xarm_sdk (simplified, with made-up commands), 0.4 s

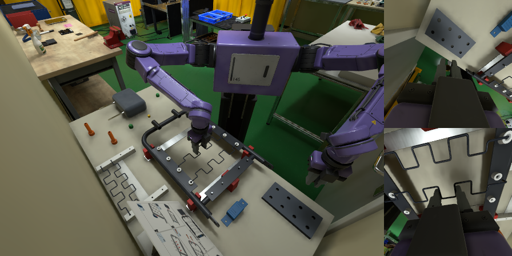R 424 -198 116, 0 0 -100, 76 -65 0, 38. L 560 200 181, 0 0 -100, -26 -97 0, 15. Base. Camera 901 -149 750, -68 -12 -73, -15 99 -2
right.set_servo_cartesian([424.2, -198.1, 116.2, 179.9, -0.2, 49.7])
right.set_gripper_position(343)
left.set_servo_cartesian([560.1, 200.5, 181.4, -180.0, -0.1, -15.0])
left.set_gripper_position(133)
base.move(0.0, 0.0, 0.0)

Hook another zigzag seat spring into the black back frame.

right.set_servo_cartesian([425.7, -198.4, 102.0, 180.3, -0.5, 49.7])
right.set_gripper_position(254)
left.set_servo_cartesian([560.2, 200.6, 181.3, -180.0, -0.1, -15.0])
left.set_gripper_position(0)
base.move(0.1, 0.0, 0.0)
